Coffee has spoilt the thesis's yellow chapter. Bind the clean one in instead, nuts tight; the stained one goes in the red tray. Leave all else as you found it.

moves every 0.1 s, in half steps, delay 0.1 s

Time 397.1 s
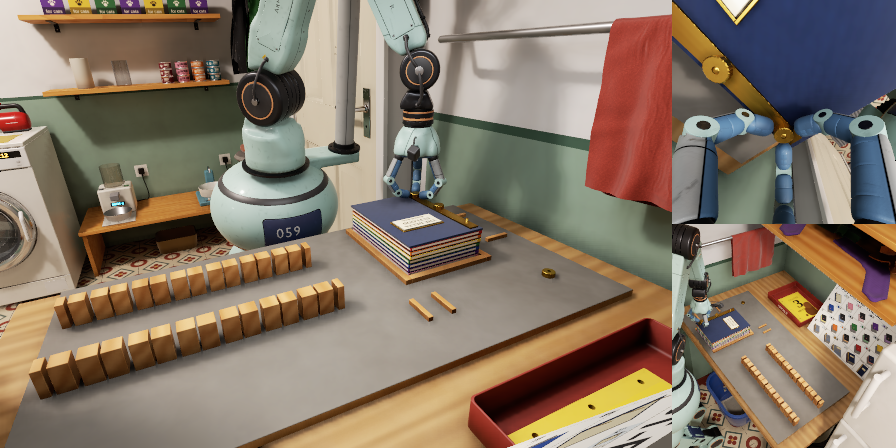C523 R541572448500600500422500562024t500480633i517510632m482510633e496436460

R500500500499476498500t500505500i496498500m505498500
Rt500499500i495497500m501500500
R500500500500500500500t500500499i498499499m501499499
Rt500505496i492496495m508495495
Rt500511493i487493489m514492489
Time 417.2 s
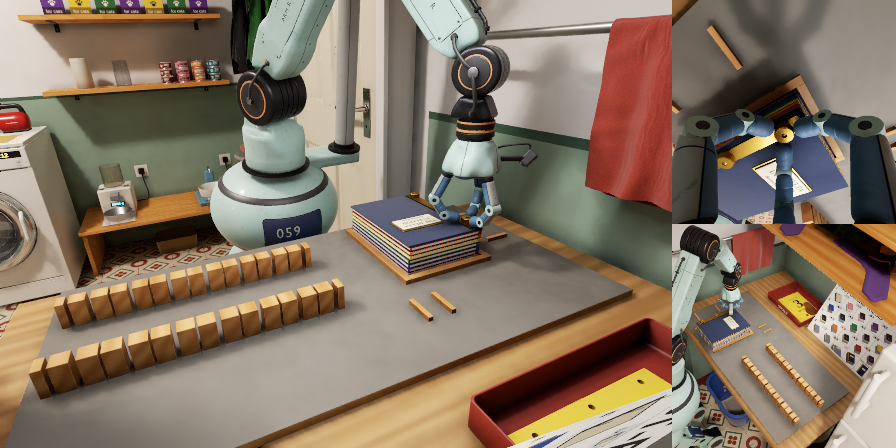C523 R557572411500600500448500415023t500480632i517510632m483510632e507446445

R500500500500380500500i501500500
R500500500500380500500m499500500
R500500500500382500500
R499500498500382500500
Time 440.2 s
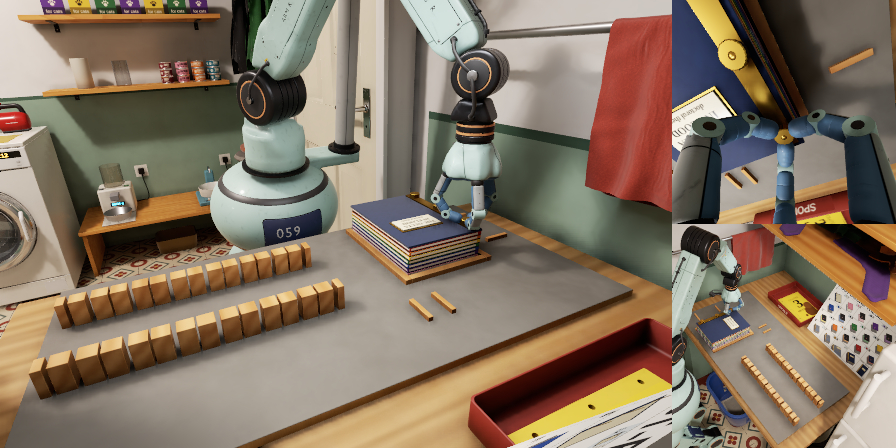C523 R557573411500600500579500439014t500485632i514506631m488509632e507447445

R500500500500598500500i481494486
R500500500500578500500
R500500500500560500500
R498500501500548500500
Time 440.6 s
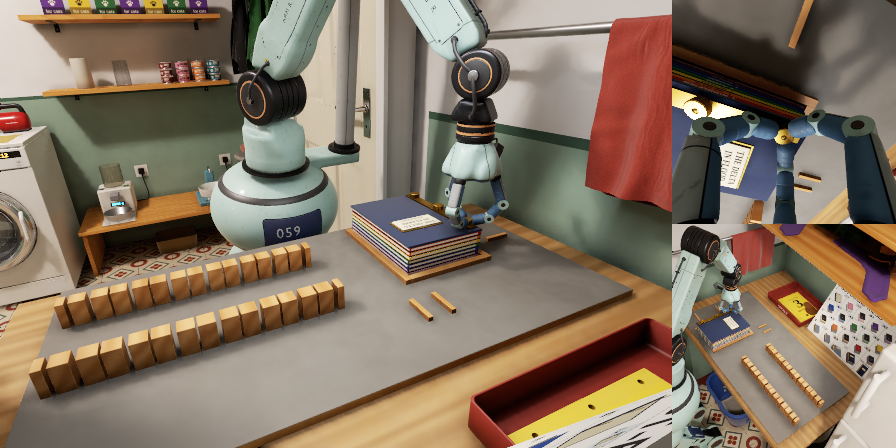C523 R557573411500600500521500402014t500485632i514506631m488509632e507447445

R498500501500546500500
R500500500500546500500
R500500500500546500500i481495486m514485485
R498498501500546500500
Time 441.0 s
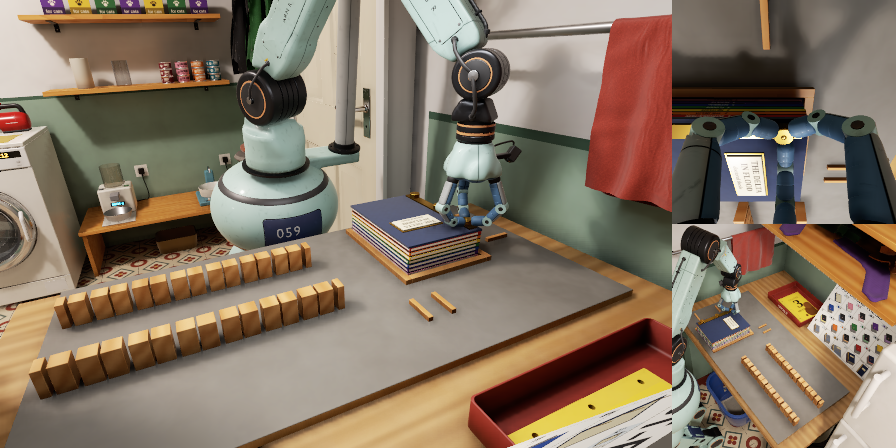C523 R557573411500600500485500401014t500485632i514506631m488509632e507447445

R498498501500546500500
R500500500500548500500
R500500500500544500500i480496486m514485486
R500500500500484500500
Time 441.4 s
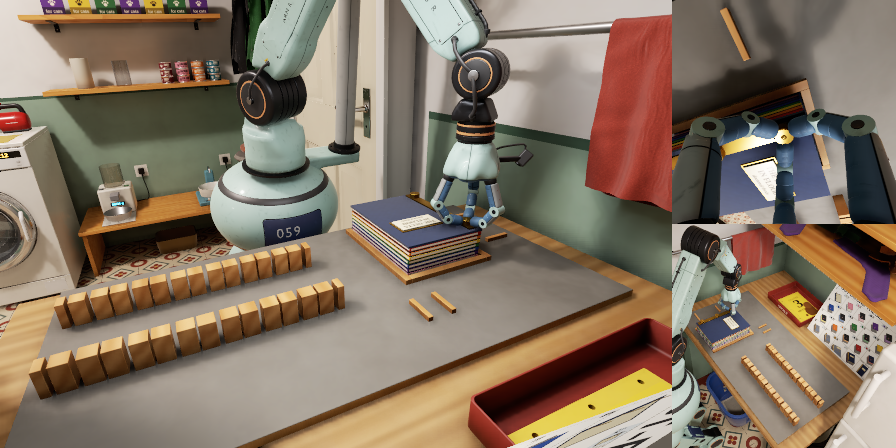C523 R557573411500600500452500412015t500485632i515505632m487509632e507447445

Rt500513491i478499486
hold
hold
hold
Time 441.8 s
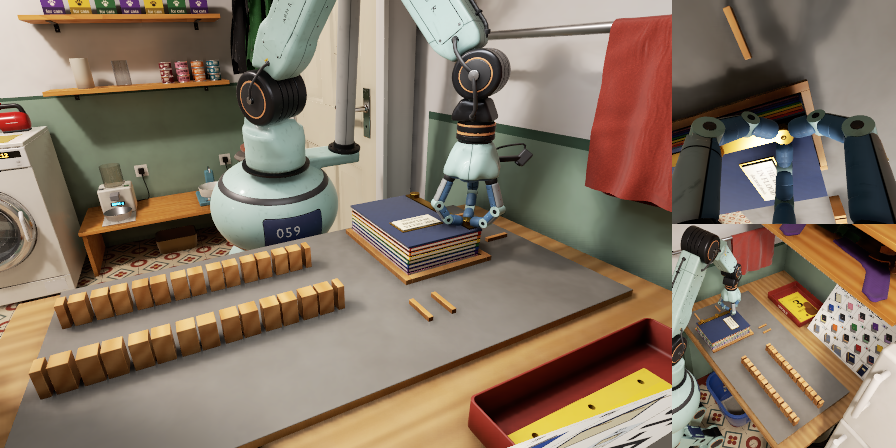C523 R557573411500600500459500409015t500485632i514505632m487508632e507447445

Rt500507495i489497493m509492493
Rt500501500i499500500m501499500
Rt500498500i502501500m499501500
Rt500496500i503502500m496502500
Rt500493500i505504500m494503500
Rt500493500i505505500m493503500
Rm496501500
Rt500498500i501503500
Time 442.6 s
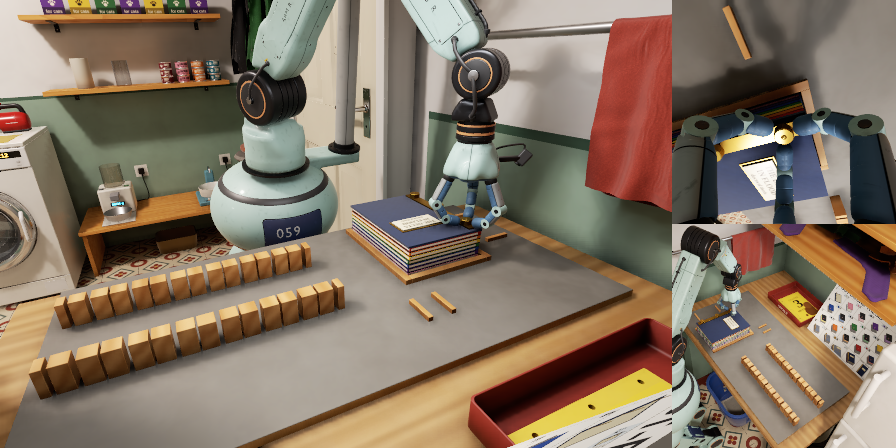C523 R557573411500600500458500409027t500478632i519509632m482511632e507447445

R500490500
R500472500i500501501m500500501
R498460505500486500500
R495462510500460500500t500501500
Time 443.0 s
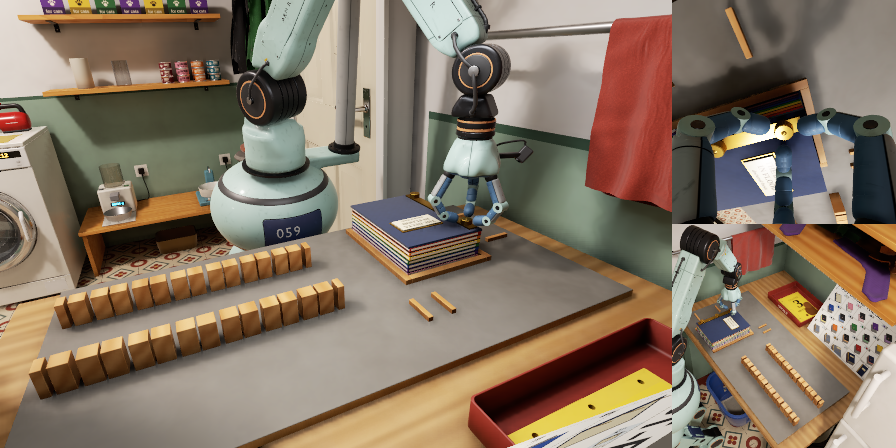C523 R557570411500600500458500409031t500476632i520512632m480511632e506446446

R493474514500432500500
R494486513500410500500
R494494511500396500500
R494498511500394500500
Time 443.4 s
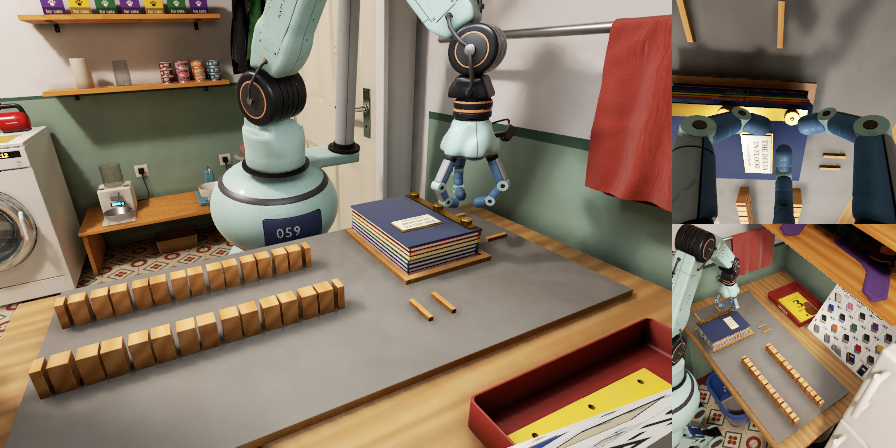C523 R556564414500600500505500400031t500477632i520512633m480512633e502442449

R494498513500392500500
R495498515500392500500
R495500515500390500500
R493500514500392500500
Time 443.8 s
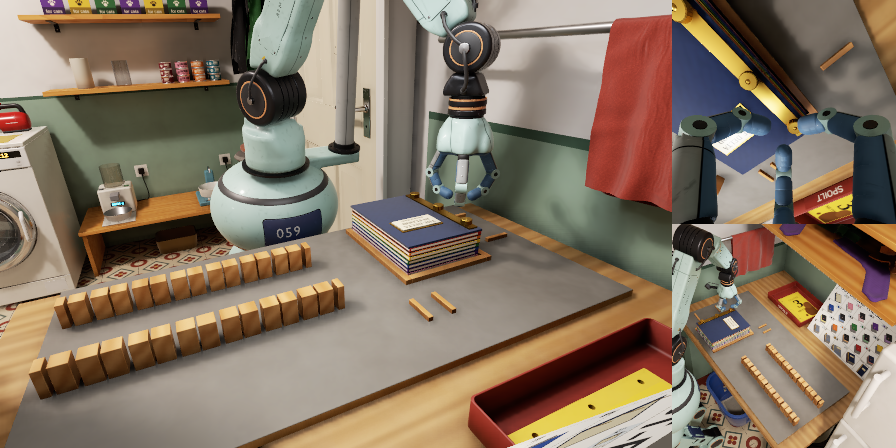C523 R554564417501600500575499434031t500477632i520512633m480512633e501441451

R493500514498392501500
R493500516498394501500
R493500516500392500500
R493500516501392502500
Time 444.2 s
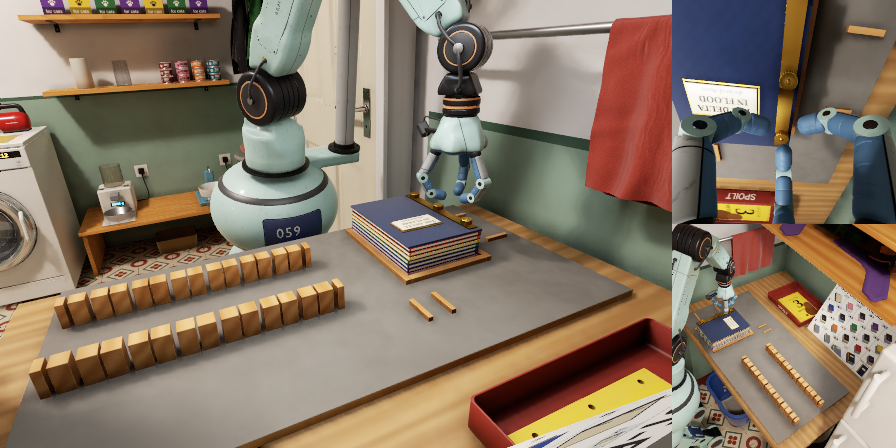C523 R553564420501600499600499510031t500477632i520512633m480512633e500440452

R493500516500394500500
R493500516500392500500
R493500516500394500500
R493500516500390500500
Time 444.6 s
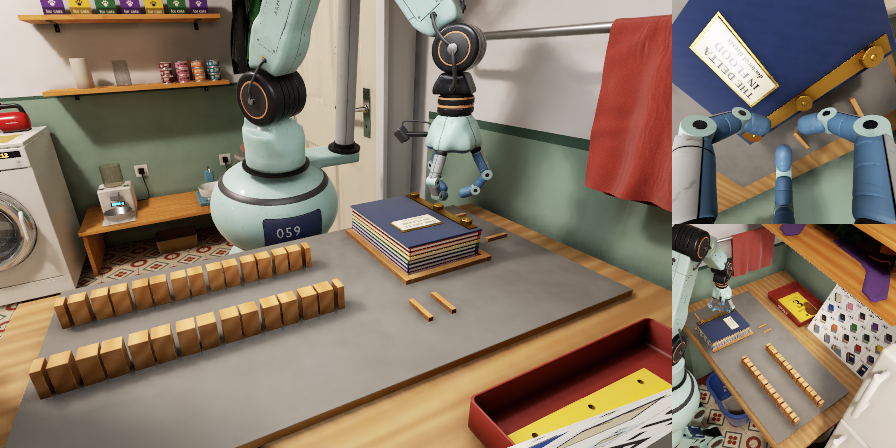C523 R551564423501600500562500578031t500477632i520512633m480512633e498439453

R493500514498390501500
R493500514498394501500
R493500516500396500500
R493500516500398500500
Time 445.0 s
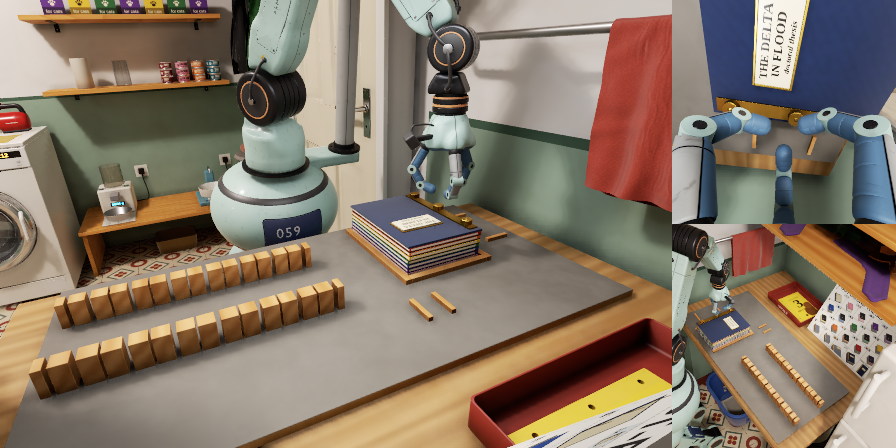C523 R550564426500600500485500599031t500477632i520512633m480512633e497438455

R494500513500412500500
R495500509500434500500
R498500505500458500500
R499500503500482500500
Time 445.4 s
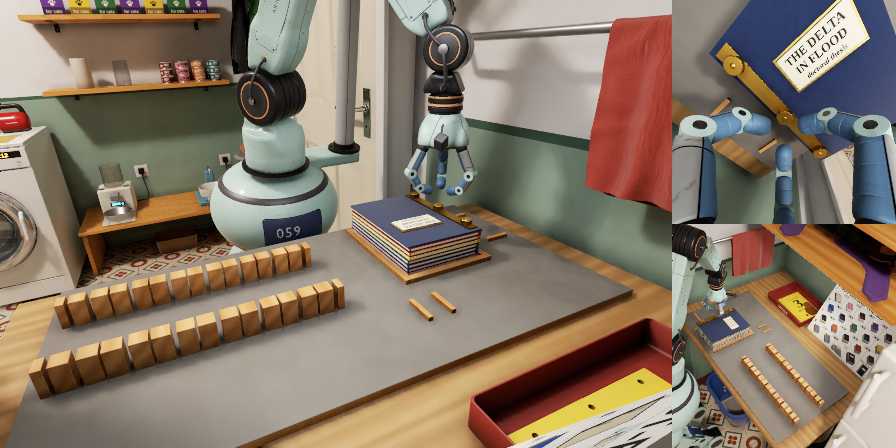C523 R549564429500600500428500570031t500477632i520512633m480512633e496437456

hold
hold
R499514498
R501528497
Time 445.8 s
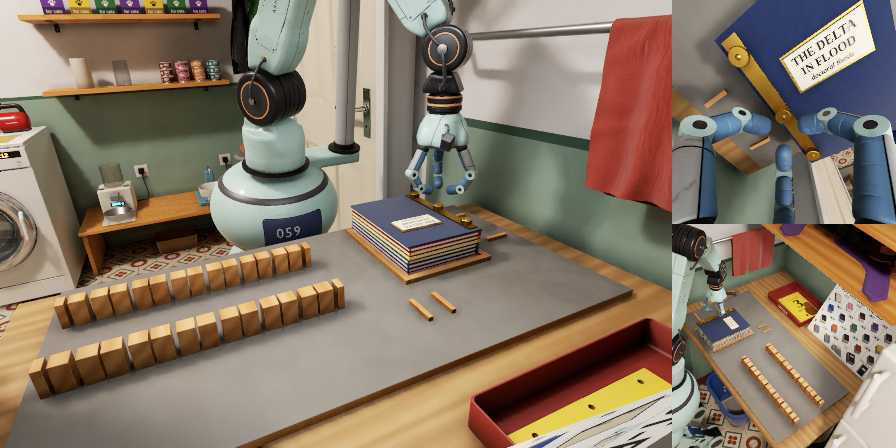C523 R549564430500600500423500564031t500477632i520512633m480512633e496437456

R502532499
R500528500
R498524501
R500520500
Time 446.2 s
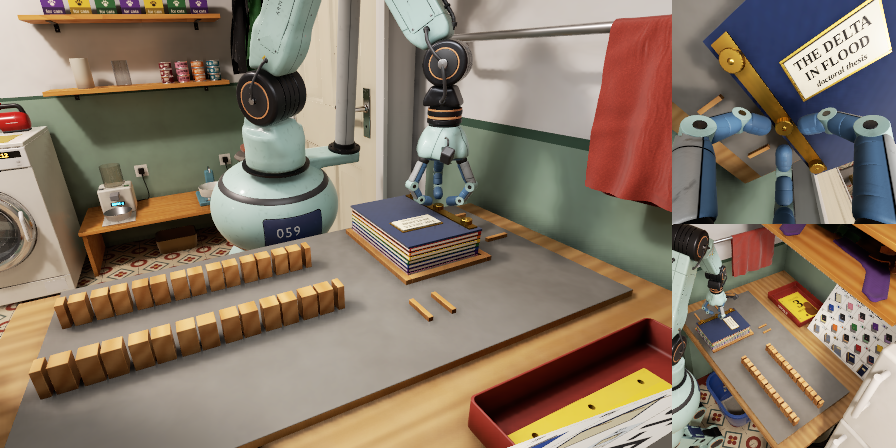C523 R549570429500600500423500564031t500477632i520512633m480512633e500439454

R500510500
hold
hold
Rt500504501i495497500m505497500
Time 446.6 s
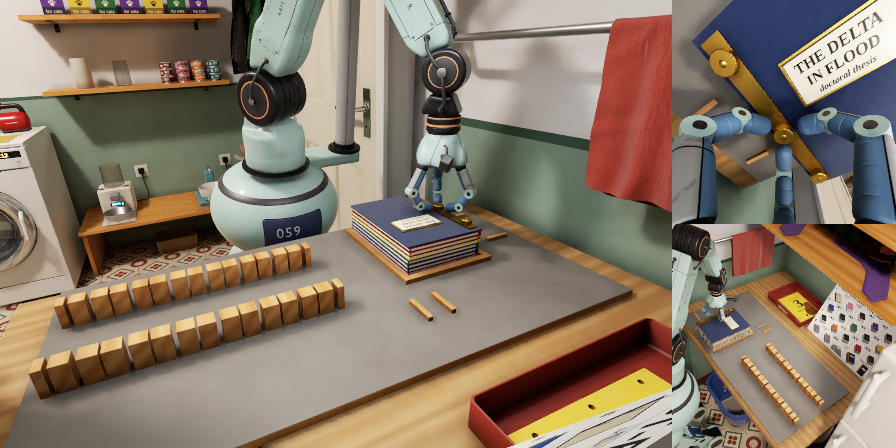C523 R549572429500600500423500564031t500477632i520512633m480512633e502440453

hold
Rt500504500
Rt500504500i495497500m505497500
Rt500504500i495497500m505497500
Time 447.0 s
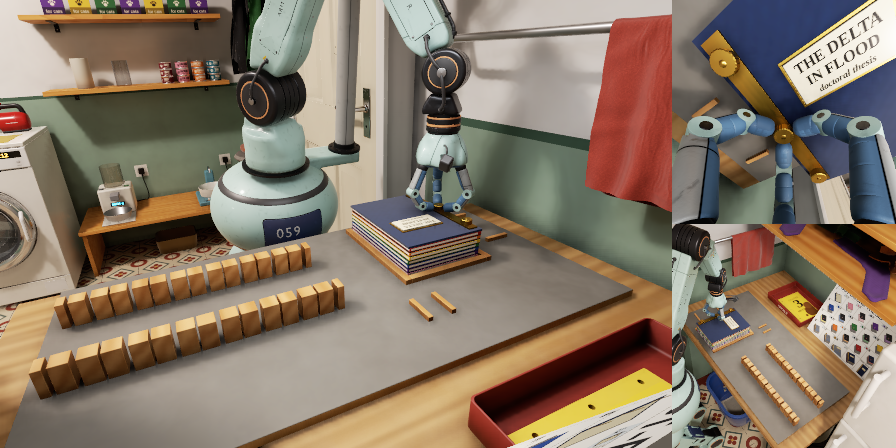C523 R549572429500600500423500564021t500481633i516509633m484509633e502440453

Rt500504500i495497500m501500500
Rt500500499i499499499m502499498
R500502500t500503497i495497495m506497495
Rt500505496i492495493m510494493
hold
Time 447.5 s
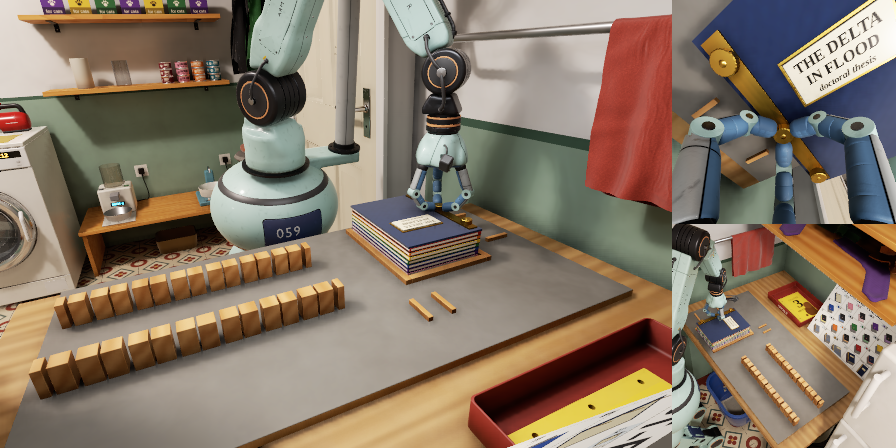C523 R549572429500600500423500564016t500483633i513508633m486508633e502440453

Ri492496495m509495495
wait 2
R500498500500526500500m508495495
R500500500500574500500
R500500500500606500500
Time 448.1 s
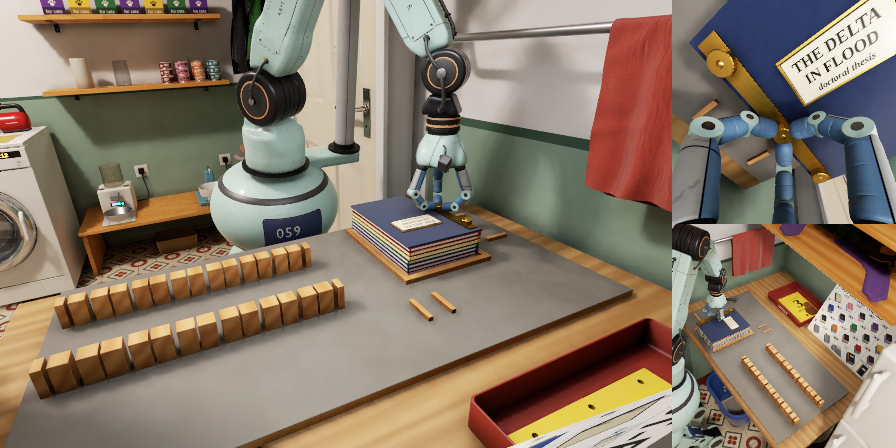C523 R549572430500600500428500569015t500484632i513507632m487508632e502440453

R499500498500618500500
R501500497500620500500t500506496i491495494m510494493
R501498497501620502500t500507496i490495493m511493492
R499498498501618502500
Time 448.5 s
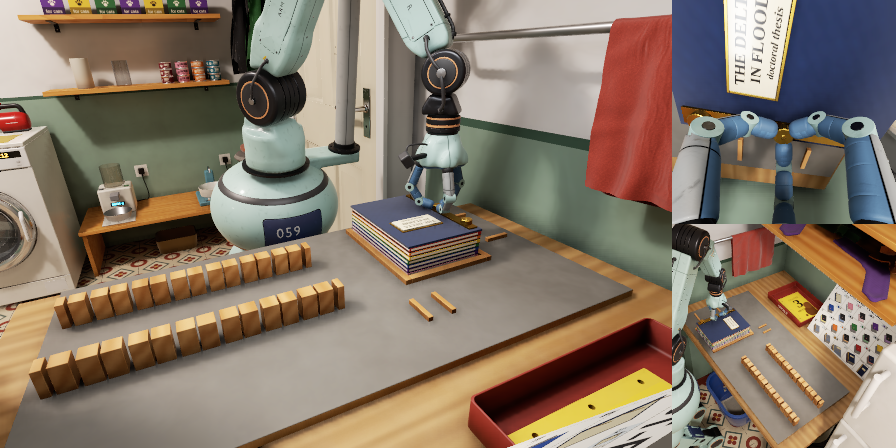C523 R549573430500600500504500600015t500484632i513507632m487508633e502440453

R499500498500620500500t500506496
R499500498500620500500
R499498498500620500500i489494493
R499498498500616500500
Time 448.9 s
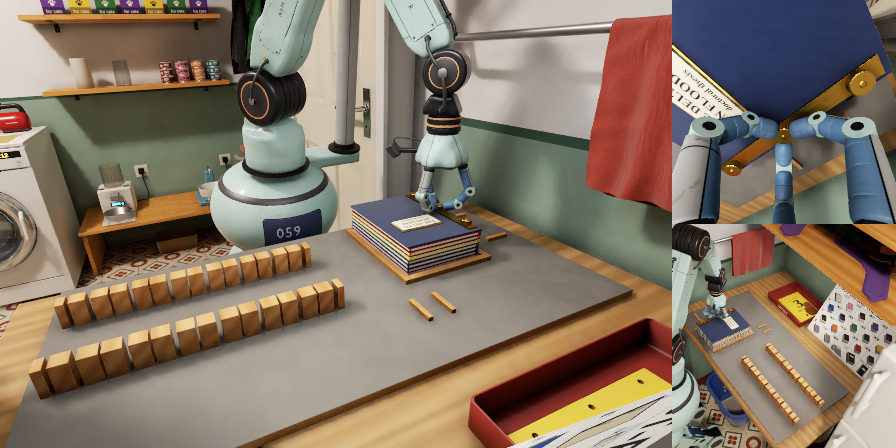C523 R549573430500600500580500560014t500485632i513507632m487508632e502440453

R499500498500618500500
R499500498500620500500
R499498498500620500500
R497498499500616500500
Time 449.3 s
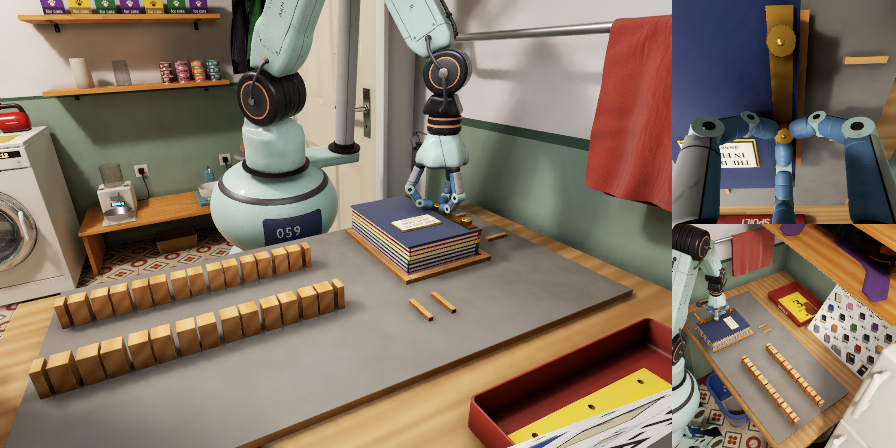C523 R549573429499600500597501475014t500485632i513507632m487507632e502441453

R497498499500618500500
R497498499499618498500
R498498501499620498500
R498498501500620500500
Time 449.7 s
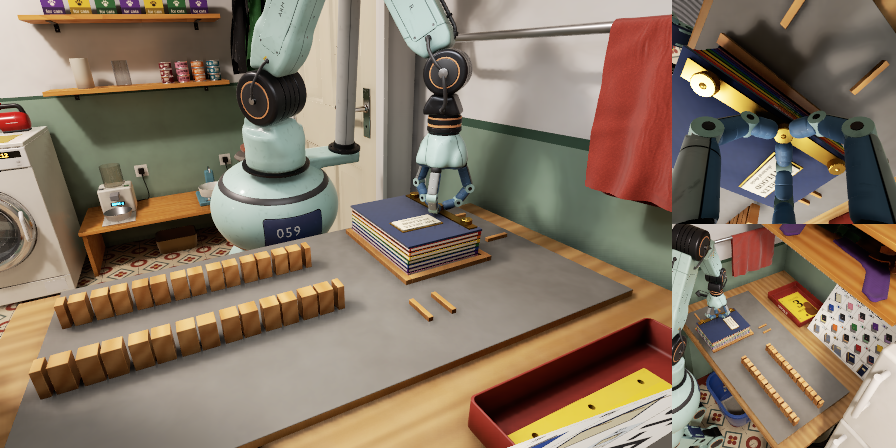C523 R549573429500600500543500410014t500484632i513507632m487507632e502440453

R498500501502618499500
R500498500500618500500
R500498500500620500500
R500498500500618500500
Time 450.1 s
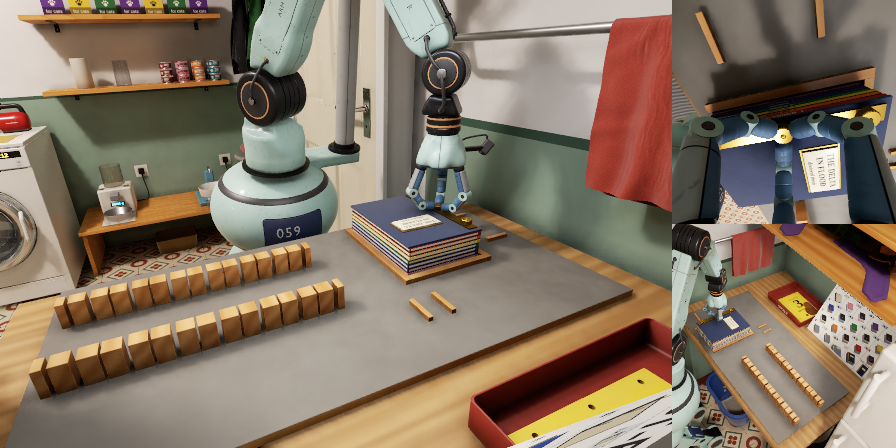C523 R549573429500600500456500410014t500484632i513507632m487507632e502440453

R500498500500616500500
R500498500500618500500
R500498500500618500500
R500498500500592500500
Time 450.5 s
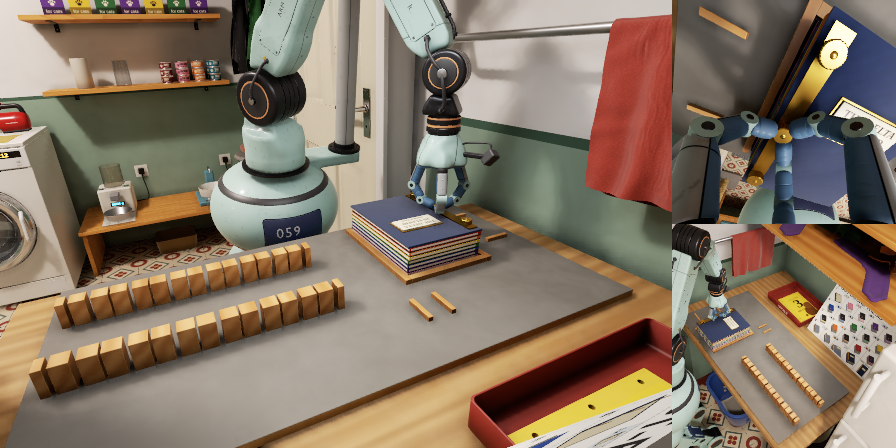C523 R549573429500600500403500477014t500484632i513507632m487507632e502440453

R500498500500542500500
hold
Rt500504498i492497495m507496496
R500498500500500500500
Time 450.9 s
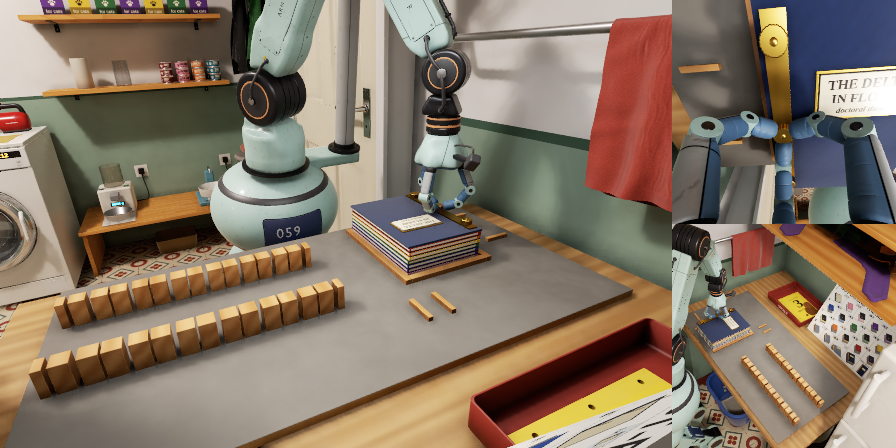C523 R548573429500600500402500518014t500484632i512507632m487507632e502440453

hold
hold
R500498500500502500500t500502499i496498498m504498498
R500496500500496500500t500500499i499500500m501500500
R500496500500458500500t500498500i502501500m498501500
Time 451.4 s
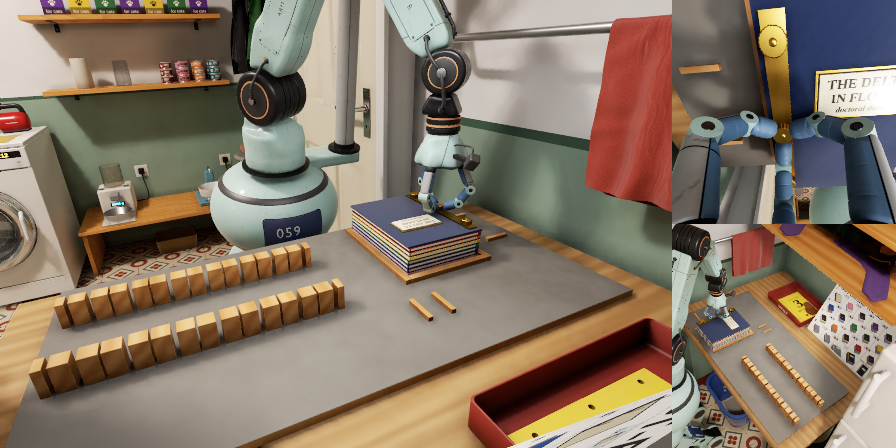C523 R548572429500600500402500519015t500483633i513507633m486507633e502440453

R500498500500416500500t500496499i503502499m497502499
R500500500500396500500t500496500i503502499m497502499
R500500500500392500500
R500500500500390500500t500499500i503501500m498501500
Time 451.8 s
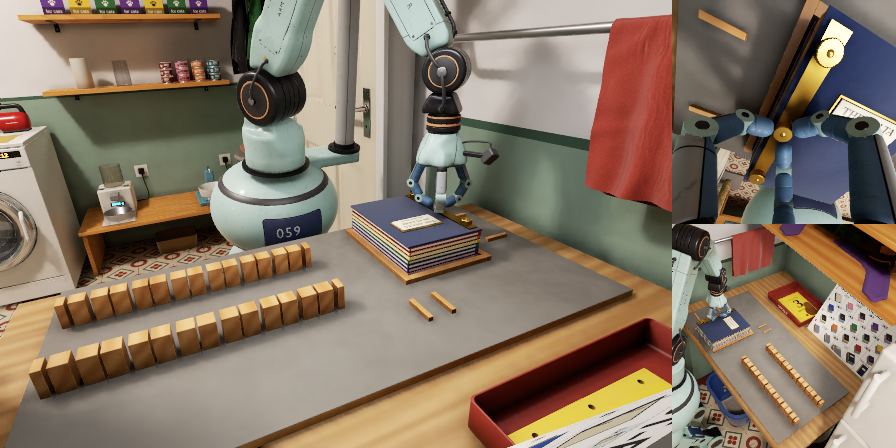C523 R549572429500600500409500459023t500479632i515509632m483509633e501440453

R500500500500390500500m499501500
R500500500500390500500t500501500
R500500500500392500500
R500500500500390500500
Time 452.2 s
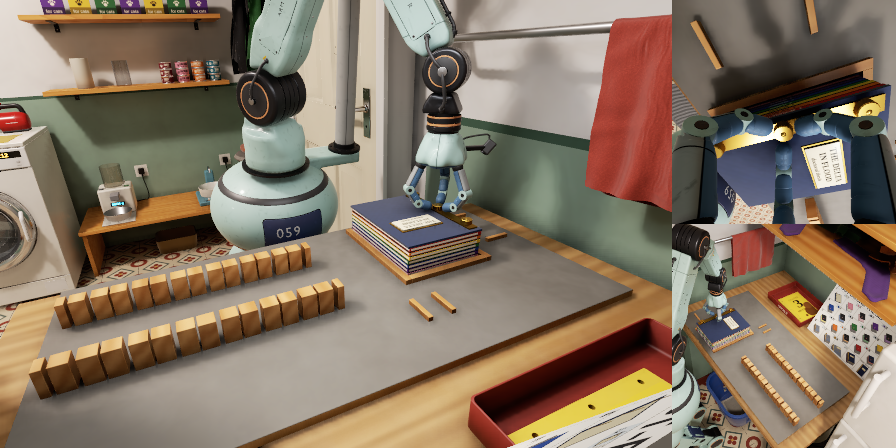C523 R549572429500600500469500405025t500479632i518510632m482510633e501440453

R500500500500392500500
R502500499500392500500
R502500499500392500500
R500502500500390500500
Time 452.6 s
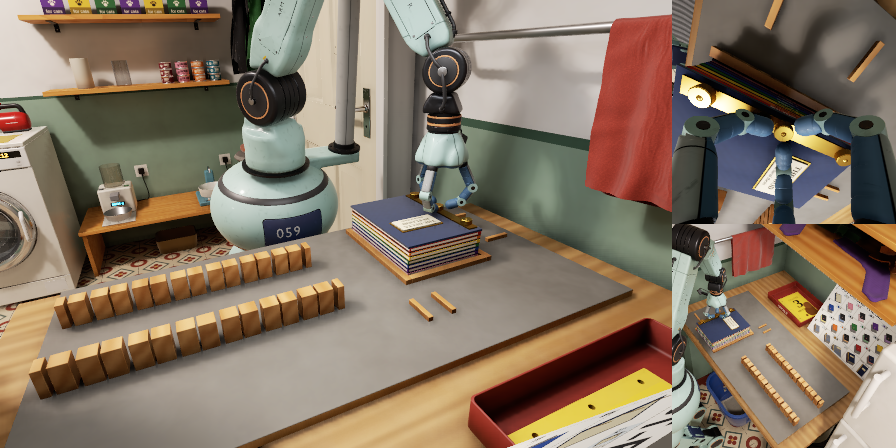C523 R549572429500600500547500412025t500480632i518510632m482510633e501440453

R500500500500390500500
R500500500500392500500
R501500502500392500500
R501500502500392500500
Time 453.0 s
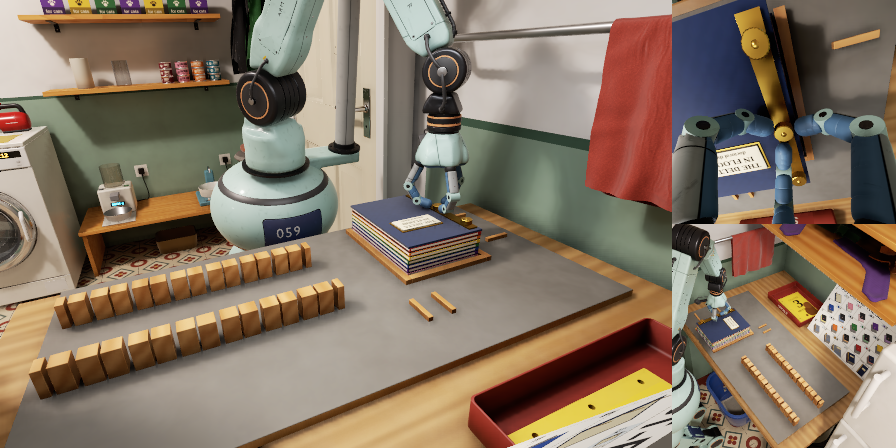C523 R549572429500600500597500474025t500480632i518510632m482510633e501440453

R500500500500392500500
R500502500500392500500
R500502500500398500500t500505500i496498500m505497499
R500502500500438500500
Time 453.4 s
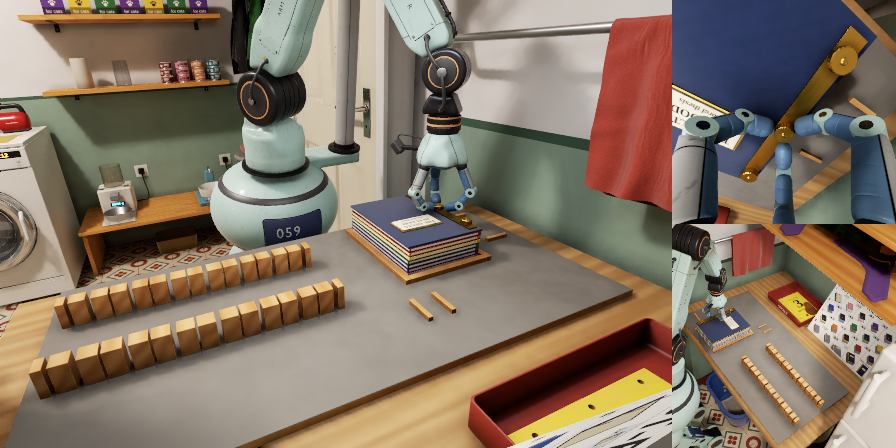C523 R549572430500600500585500553025t500480632i518510632m482510633e502440453

R500500500500478500500i496498500m505498500
R500500500t500499500i496498500m504498500
Rt500501499i497498498m503498498
Rt500507495i490494492m510494492
Rt500510494i487493490m512493490
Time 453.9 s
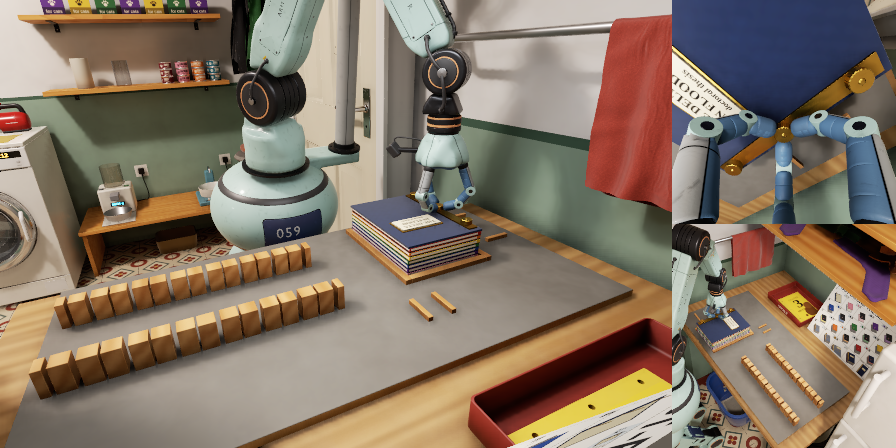C523 R549572430500600500574500567017t500483632i514508633m486508633e502440453

hold
Ri489494492
hold
hold
R500500500500542500500i489493492
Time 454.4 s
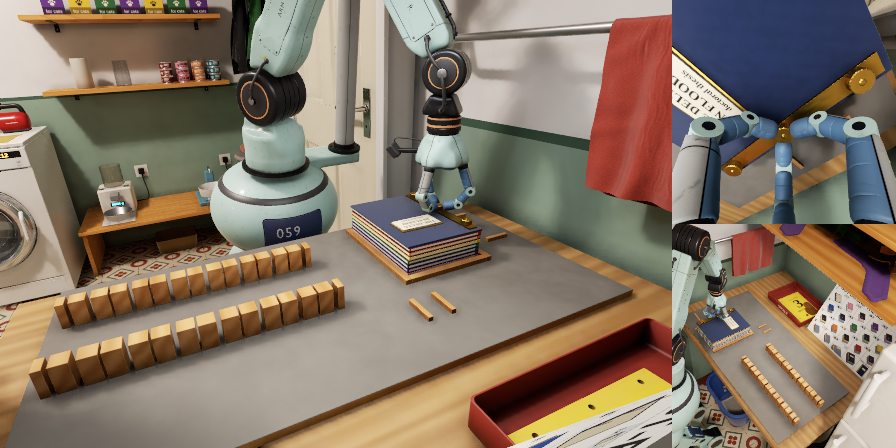C523 R549573429500600500574500567015t500485632i513508632m487507632e502440453

R500500500500584500500
R500500500500600500500t500509494i488492491m513492490
R500500500500604500500t500510493i486492489m514491488
R500500500501602502500t500512492i484491487m516490487
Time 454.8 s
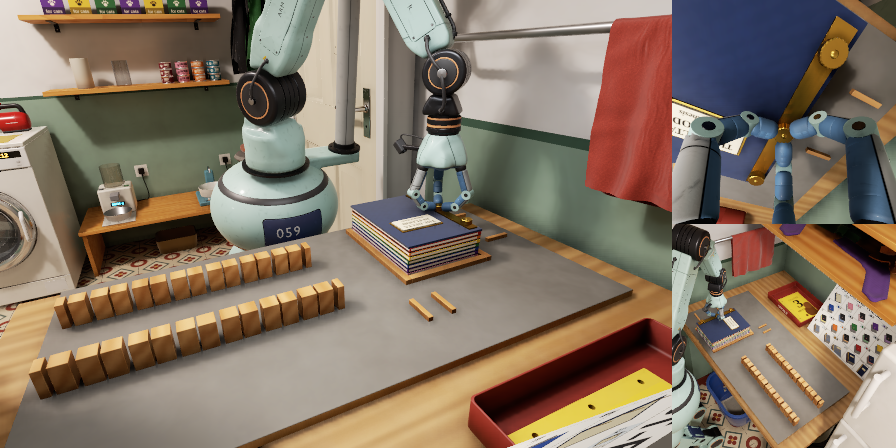C523 R549573429500600500597500524015t500485632i513508632m487507632e502440453

R500500500501602502500i483490487m517490486
R500500500500604500500
R500500500499602498500
R500500500500602500500t500509494i487493491m512492490
